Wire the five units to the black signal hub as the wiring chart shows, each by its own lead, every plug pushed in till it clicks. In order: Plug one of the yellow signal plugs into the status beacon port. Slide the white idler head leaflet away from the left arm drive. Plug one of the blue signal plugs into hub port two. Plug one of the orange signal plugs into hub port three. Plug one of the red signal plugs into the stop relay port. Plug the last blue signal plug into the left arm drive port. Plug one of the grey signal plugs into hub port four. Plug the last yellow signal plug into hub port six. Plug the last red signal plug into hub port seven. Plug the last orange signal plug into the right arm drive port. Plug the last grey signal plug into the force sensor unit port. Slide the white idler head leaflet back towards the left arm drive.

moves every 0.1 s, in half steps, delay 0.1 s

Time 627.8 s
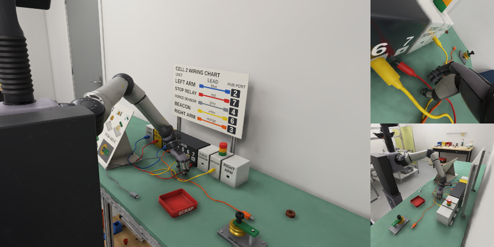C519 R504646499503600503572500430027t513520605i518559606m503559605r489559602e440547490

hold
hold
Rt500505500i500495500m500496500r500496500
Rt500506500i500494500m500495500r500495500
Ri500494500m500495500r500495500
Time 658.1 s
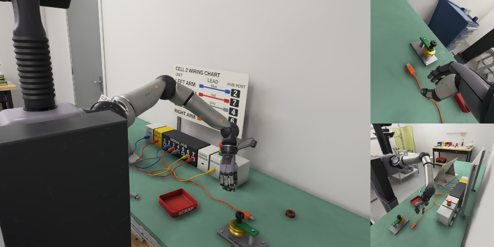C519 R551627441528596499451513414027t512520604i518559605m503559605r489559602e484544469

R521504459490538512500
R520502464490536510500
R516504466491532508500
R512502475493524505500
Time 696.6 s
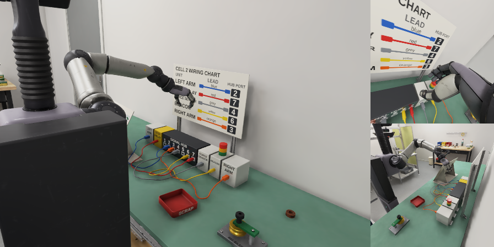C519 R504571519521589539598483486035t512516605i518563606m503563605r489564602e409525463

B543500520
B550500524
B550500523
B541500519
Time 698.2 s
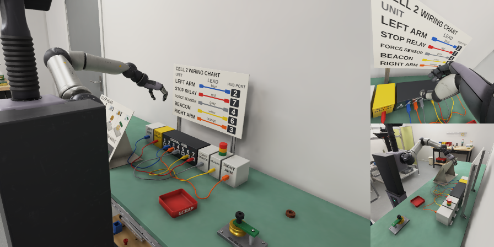C519 R472571546518589541598483495035t512516605i518563606m503563605r489564602e384525481

R477512517500490498500
R457522532499480496500
R441532546497472494500
R429538556497468494500
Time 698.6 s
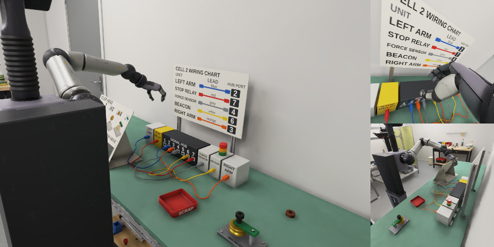C519 R468574550516589542598481502035t512516605i518563606m503563605r489564602e382526481

R422542560495464495500
R424534553491466498500
R430520540486468503500
R441504521479474508500
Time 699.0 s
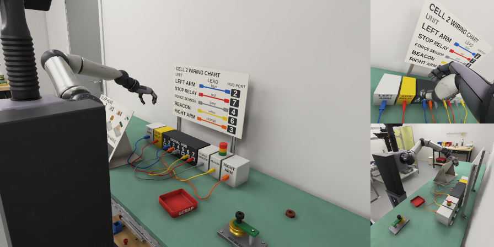C519 R456580560511590541595479521035t512516605i518563606m503563605r489564602e381527481

R448490506474478513500
R455482496470480516500
R456478492469482518500
R457476490467482520500
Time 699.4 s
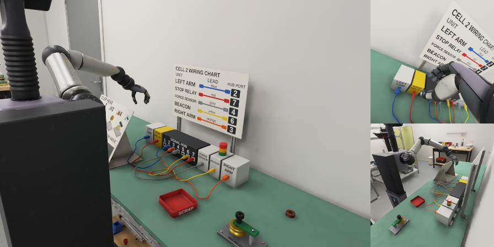C519 R445580562498596526592491539035t512516605i518563606m503563605r489564602e385520479

R455476490467482520500
R457476490469482520500
R457478490470482522500
R457478488470482522500
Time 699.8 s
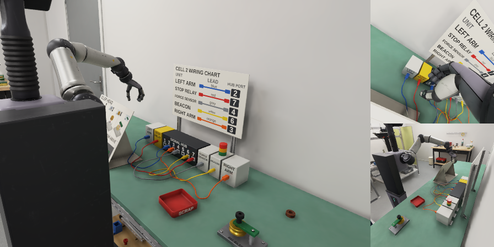C519 R437576560484599506587511548035t512516605i518563606m503563605r489564602e391515479

R455478490470482524500
R457478490470482524500
R457478490472482524500
R461480489474484523500
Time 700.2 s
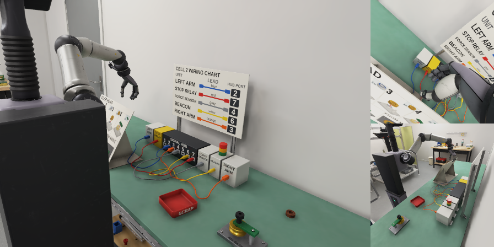C519 R428573558471595485578532553035t512516605i518563606m503563605r489564602e398513481

R464482491477486521500
R472486493483490517500
R480490494488494512500
R489494496493496507500
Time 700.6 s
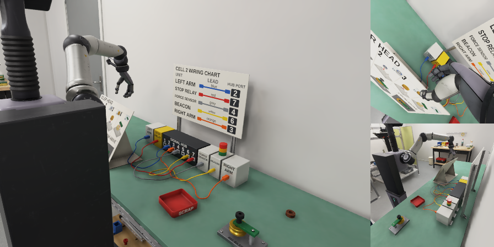C519 R422570556462588471569548554035t512516605i518563606m503563605r489564602e403513483

hold
hold
hold
R500512508
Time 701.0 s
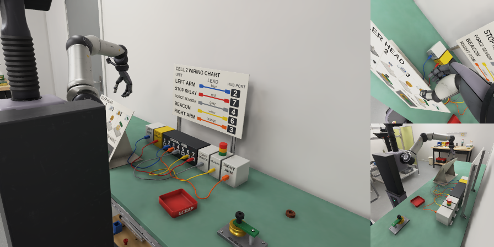C519 R421569556460586468567551554035t512516605i518563606m503563605r489564602e404513483

R499526516
R499544525
R495552525
R490550514
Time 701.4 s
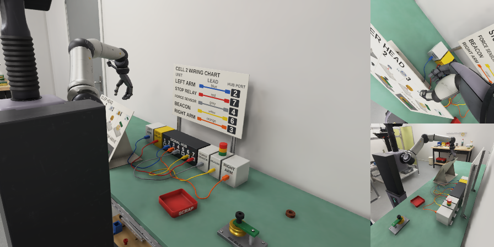C519 R421576560460586468567551554035t512516605i518563606m503563605r489564602e405517487

R486544501e483518509
R484538489
R483534485
R485528486
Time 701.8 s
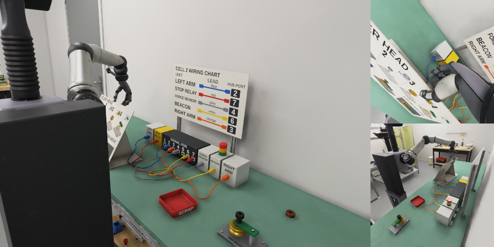C519 R419583560460586468567551554035t512516605i518563606m503563605r489564602e402519488

R490520490
R495510493
hold
hold
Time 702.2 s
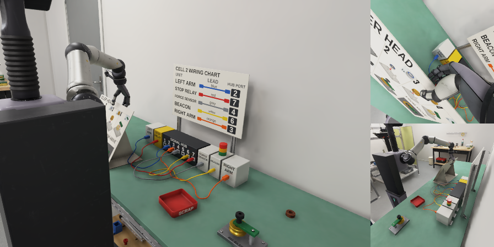C519 R417586559460586468567551554035t512516605i518563606m503563605r489564602e400520488

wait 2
Rt500506500i500494500m500495500r500495500
hold
Rt500506500i500494500m500495500r500495500
Rt500505500i500494500m500495500r500495500
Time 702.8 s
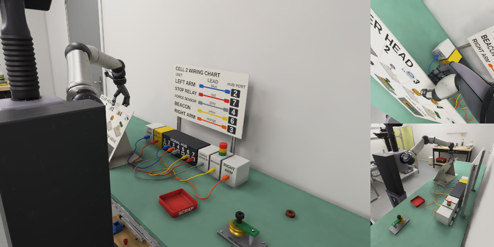C519 R417586559460586468567551554026t512520605i518558606m503559605r489560602e400520488

Rt500505500i500494500m500495500r500495500
Rt500505500i500494500m500495500r500495500
Rt500505500i500494500m500495500r500495500
Rt500505500i500494500m500495500r500495500
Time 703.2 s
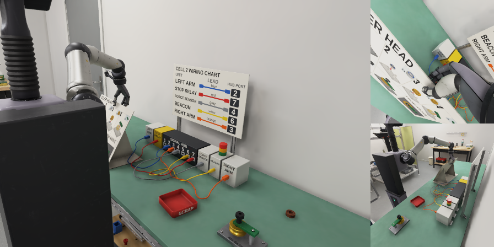C519 R417586559460586468567551554015t513525605i518552606m503554605r489555602e400520488

Rt500505500i500494500m500495500r500495500
Rt500505500i500493500m500494500r500495500
Rt500506500m500494500r500495500
Rt500501499m500494499r500495500
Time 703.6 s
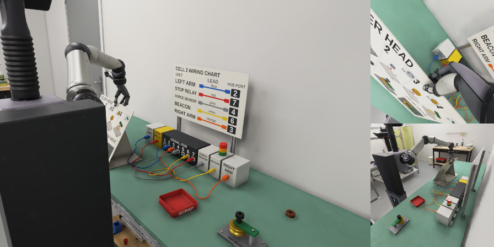C519 R417586559460586468567551554003t513531605i518545606m503546606r489548602e400519488

Rt501511496i499493497m501498498r500492500
Rt503524489i498486494m501496497
Rt505535480i498480489m501493495
Rt505535479r502493497
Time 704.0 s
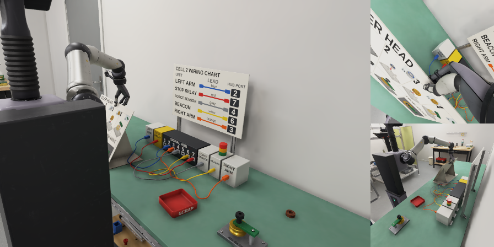C519 R417586559460586468567551554000t513532605i518543605m504543604r489542603e400520488

Rt505534480i499479489m500492496r502491496
hold
R502496500
R506494499m501493497r503491496
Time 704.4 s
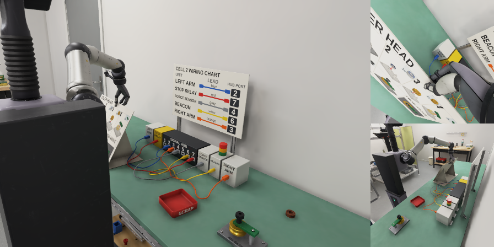C519 R417586559460586468567551554000t512533604i517542605m503543604r488542603e400520488

R513492504
R520492506
R527492511
R531494514
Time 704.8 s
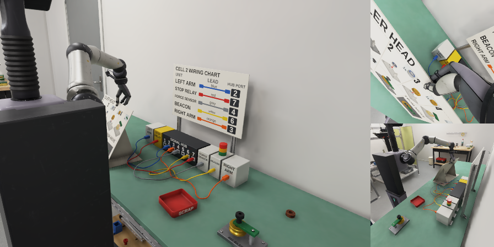C519 R420586560460586468567551554000t513533604i517543606m503542605r489541603e403520489

R536494516500498500500
R536494516
R536496516500498500500
R535496514
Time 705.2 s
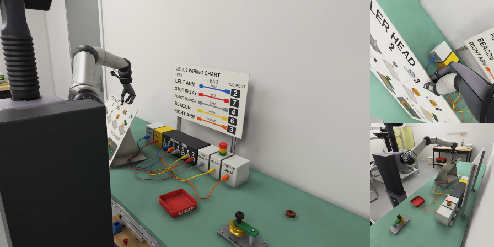C519 R426585563461586468567551555000t513533604i517543606m503542604r489540603e408522492

R535496514500498500500
R536496516
R536498516500498500500t504533480m501495496
R534498516
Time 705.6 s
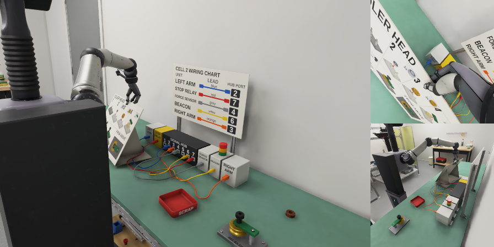C519 R431585566461586468566551555000t513533604i517543606m503542604r489540603e412524494

R529496513500498500500
R522496508
R515496503
hold
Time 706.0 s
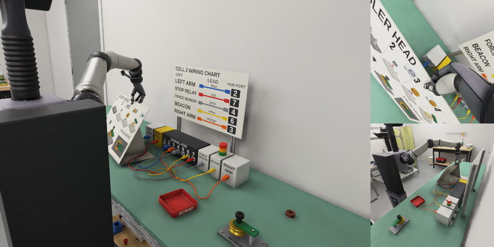C519 R437585569461586467565551556000t513534604i517543606m504543604r489540603e418528497

hold
Rt503532481i498478488m500495498r502492495
hold
hold
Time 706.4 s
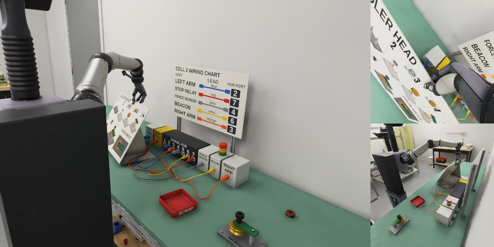C519 R438585569461586467565551556000t513534604i517543606m504543604r489540603e418528497

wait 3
R499496496
hold
Rt502532481r503491495
hold
hold
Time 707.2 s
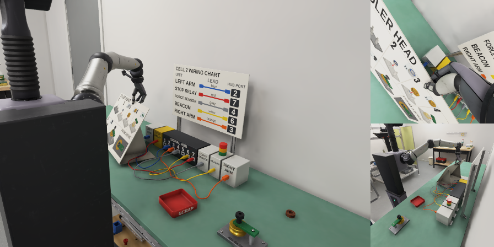C519 R437585569461586467565551556000t513534604i518543606m503543604r487539602e418528497

R506496497500490498500
R510496498500480498500
R514496499500472500500
R513496502500472500500
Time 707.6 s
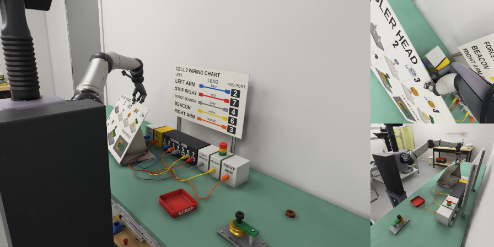C519 R438585569463586465563551559000t513534604i518544606m503542604r488539602e419528498

R510496500
R504496497500490500500t501532481m500497498
hold
hold
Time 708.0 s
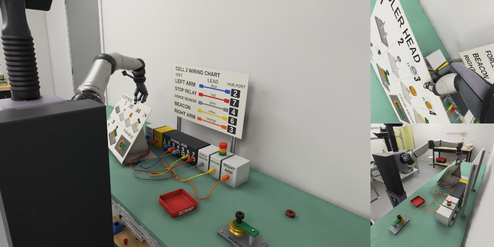C519 R440585570468586461555551566000t514534604i518544606m503542604r488537601e421529498

hold
hold
R500502498
R499506496t499532481i497476487m501498499
hold
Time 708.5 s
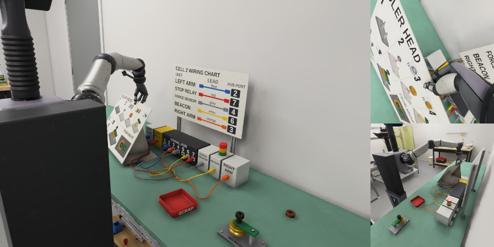C519 R440586570468586461555551567000t514534604i518544606m503542604r488537601e421529498

hold
R502496498
hold
hold
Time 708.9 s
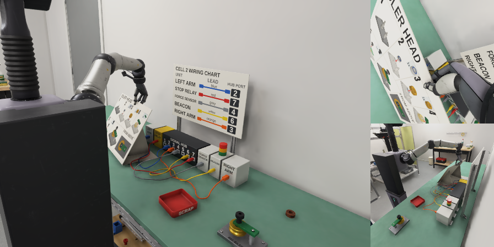C519 R440586570468586461555551567000t514534604i518544606m504542604r488537601e421529498

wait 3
R499498496t498519492i498486494m500499500r502496498
Rt500502500i500499500m500499500r500499500
Rt500499500i500501500m500501500r500501500
Rt500498500i500503500m500503500r499504500
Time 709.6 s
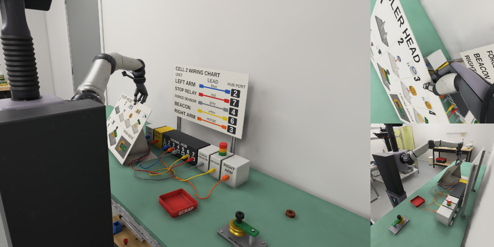C519 R440586569468586461554551567000t515531605i518545606m504542604r488537602e421529498

Rt499498499i500505500m500505500r498506501
Rt499495499i500510500m500508500r499511500
Rt498488499i500515499m500513501r500515500
Rt498488499m500511501r501515500
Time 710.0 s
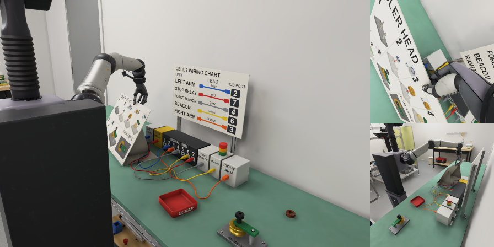C519 R440586569468586461554551567014t514524604i518552606m504551604r487548602e421529498

Rm500508501
Rt499499500r502506500
hold
Rt500503501
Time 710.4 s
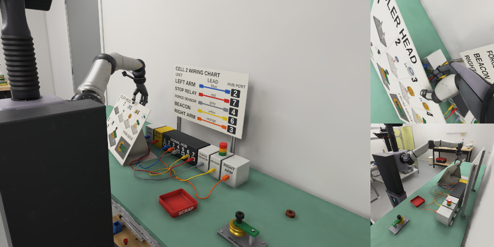C519 R440586569468586461554551567029t512518604i518559605m504559605r489559602e421529498

R500496500t500494500i500508500m499508500r500509500
R502490502t500493500m499509500
R507480505t500493500
R510468508
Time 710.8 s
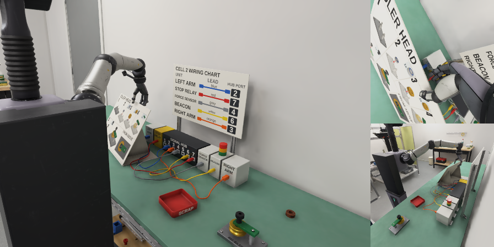C519 R441585570468586461554551567042t512513604i518567605m503567605r489567602e422530499

R513456514
R513446516
R511448514
R507464505e558568518
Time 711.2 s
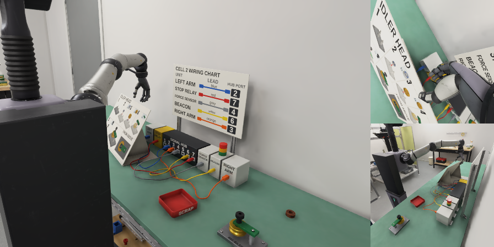C519 R443576573468586461554551567044t512511605i518567605m503568605r489568602e430537501

R506480497e547556510
Re525532505
hold
hold
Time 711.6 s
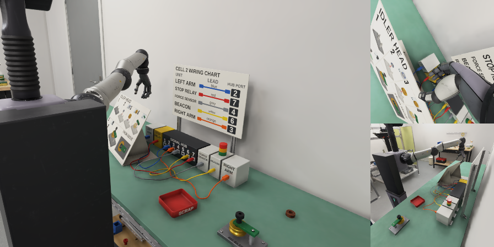C519 R444574573468586461555551567044t512511605i518567605m503568605r489568602e436544502

hold
hold
hold
R497494494e473458489
R499488482
